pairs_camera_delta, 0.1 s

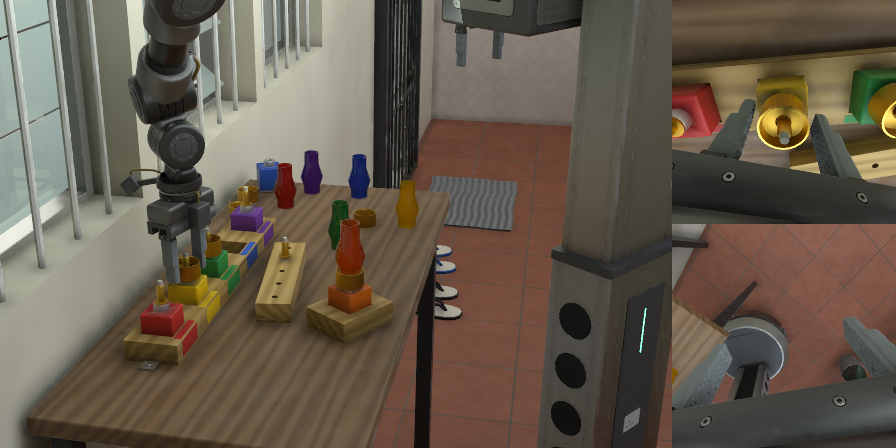R 324 -377 2173, 1 93 37, 76 -25 61, 110. L -237 69 1525, 2 93 37, 51 -33 80, 55. Base. Camera 1511, -1 -93 -37

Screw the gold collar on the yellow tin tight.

R: position x=+0 y=+0 z=+0 | L: position x=+0 y=+0 z=+0 rotation rx=-0.7 ry=-26.8 rz=-10.3 | base forward=+0 left=+0 turn_left=+0.0
